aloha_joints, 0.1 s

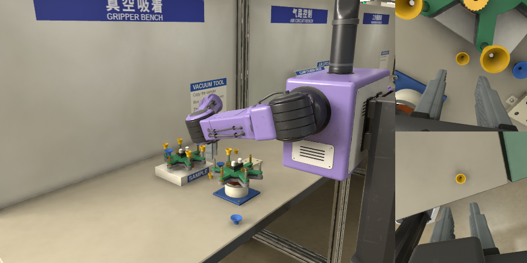R joints 125 128 74 112 -51 -141 52, 247 -605 197, 0 0 -100, -22 -98 0, 24. L joints 75 3 99 64 -71 -110 -66, 547 -38 111, -1 0 -100, 33 -95 0, 40. Torso joints 833. Base. Camera -254 926 585, 64 -71 -29, -75 -67 -3
[1.302, 0.058, 1.733, 1.112, -1.247, -1.928, -1.154, 0.42, 2.178, 2.227, 1.294, 1.952, -0.883, -2.452, 0.903, 0.25, 0.833, 0.000, 0.000, 0.000]

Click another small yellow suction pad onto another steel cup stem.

[1.232, 0.027, 1.733, 1.033, -1.357, -1.840, -1.390, 0.42, 2.177, 2.226, 1.295, 1.952, -0.881, -2.453, 0.904, 0.25, 0.832, 0.000, 0.000, 0.000]
